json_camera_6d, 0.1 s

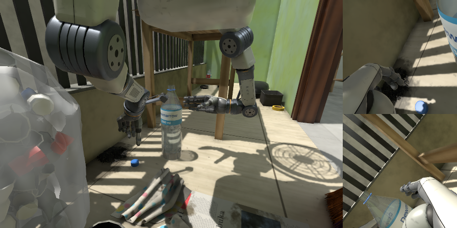R 87 -45 675, -93 13 -34, -36 -31 88, 96, tips 15 -12 123, 21 106 124, 4 106 125, -13 107 122, -28 104 102. L -143 95 650, 0 95 32, 52 27 -81, 60, tips 15 -9 124, 24 -84 125, 6 -84 125, -10 -40 66, -21 -39 60. Camera 427, -1 -94 -33
{"right": {"position": [0.087, -0.045, 0.675], "rotation": [-0.010, -0.942, -0.336, -0.363, -0.309, 0.879], "gripper": 0.096, "thumb": [0.015, -0.012, 0.123], "index": [0.021, 0.106, 0.124], "middle": [0.004, 0.106, 0.125], "ring": [-0.013, 0.107, 0.122], "little": [-0.028, 0.104, 0.102]}, "left": {"position": [-0.143, 0.095, 0.650], "rotation": [0.855, -0.169, 0.490, 0.518, 0.273, -0.810], "gripper": 0.060, "thumb": [0.015, -0.009, 0.124], "index": [0.024, -0.084, 0.125], "middle": [0.006, -0.084, 0.125], "ring": [-0.010, -0.040, 0.066], "little": [-0.021, -0.039, 0.060]}}

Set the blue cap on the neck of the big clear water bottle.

{"right": {"position": [0.087, -0.027, 0.681], "rotation": [-0.010, -0.941, -0.337, -0.363, -0.310, 0.878], "gripper": 0.096, "thumb": [0.015, -0.012, 0.123], "index": [0.021, 0.106, 0.124], "middle": [0.004, 0.106, 0.125], "ring": [-0.013, 0.107, 0.122], "little": [-0.028, 0.104, 0.102]}, "left": {"position": [-0.143, 0.114, 0.657], "rotation": [0.855, -0.169, 0.490, 0.518, 0.273, -0.811], "gripper": 0.060, "thumb": [0.015, -0.009, 0.124], "index": [0.024, -0.084, 0.125], "middle": [0.006, -0.085, 0.125], "ring": [-0.010, -0.040, 0.066], "little": [-0.021, -0.039, 0.060]}}
